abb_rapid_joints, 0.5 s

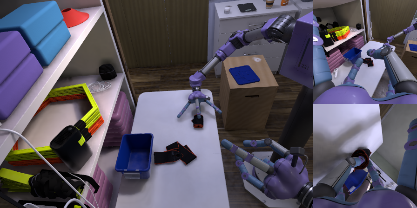R joints -27 56 84 154 -62 -84, 442 -437 42, 51 73 -45, 37 28 88, 5, tips 0 -10 181, 142 0 161, 0 15 183, -143 0 160. L joints 57 10 65 133 -124 113, 717 98 535, 0 -98 -19, -79 -12 60, 24, tips 0 22 179, 146 0 157, 0 -22 179, -146 0 157. Camera 1078 303 1140, -30 -66 -69, -83 54 -15
T_ROB_R: MoveAbsJ [-27.1,56.3,83.6,154.1,-62.2,-84.4], vmax, fine, tool0;
T_ROB_R: g_MoveTo 5.4;
T_ROB_R: Set_thumb [0.0,-10.0,181.3];
T_ROB_R: Set_index [141.8,0.1,161.2];
T_ROB_R: Set_middle [0.4,15.0,183.0];
T_ROB_R: Set_ring [-143.1,-0.2,160.3];
T_ROB_L: MoveAbsJ [56.5,10.3,65.4,133.3,-124.5,112.5], vmax, fine, tool0;
T_ROB_L: g_MoveTo 23.9;
T_ROB_L: Set_thumb [0.0,21.5,178.8];
T_ROB_L: Set_index [146.1,-0.2,157.3];
T_ROB_L: Set_middle [-0.1,-22.0,178.9];
T_ROB_L: Set_ring [-145.9,-0.3,157.2];

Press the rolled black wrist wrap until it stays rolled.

T_ROB_R: MoveAbsJ [-29.0,60.5,89.4,145.9,-55.1,-81.6], vmax, fine, tool0;
T_ROB_R: g_MoveTo 39.2;
T_ROB_R: Set_thumb [0.0,-29.2,178.9];
T_ROB_R: Set_index [145.8,0.0,158.2];
T_ROB_R: Set_middle [0.0,28.6,178.4];
T_ROB_R: Set_ring [-146.8,-0.2,156.5];
T_ROB_L: Set_index [146.8,-0.2,157.4];
T_ROB_L: Set_middle [0.0,-21.9,179.0];
T_ROB_L: Set_ring [-146.0,-0.3,157.1];
